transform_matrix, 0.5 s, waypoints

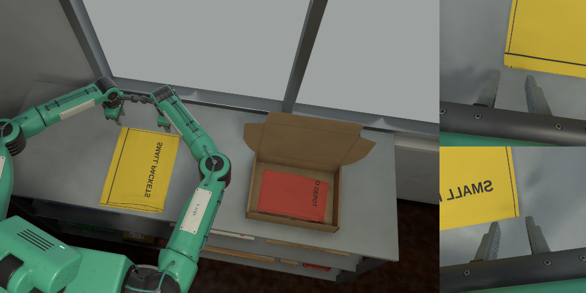R 750 -83 113, 2 1 -100, 100 -1 2, 37. L 749 125 112, 0 -1 -100, -100 1 0, 37. Base. Camera 9 -415 1457, 45 7 -89, 16 -99 0
right matrix: 0.012 1.000 0.019 0.750 1.000 -0.012 0.011 -0.083 0.012 0.019 -1.000 0.113; gripper: 0.037
left matrix: -0.007 -1.000 0.004 0.749 -1.000 0.007 -0.006 0.125 0.006 -0.004 -1.000 0.112; gripper: 0.037
base: 0.000 0.000 0.000

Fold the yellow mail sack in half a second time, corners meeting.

right matrix: 0.005 0.999 -0.031 0.754 1.000 -0.005 0.010 -0.088 0.010 -0.032 -0.999 0.036; gripper: 0.042
left matrix: 0.004 -0.999 -0.040 0.753 -1.000 -0.003 -0.008 0.124 0.007 0.040 -0.999 0.035; gripper: 0.040
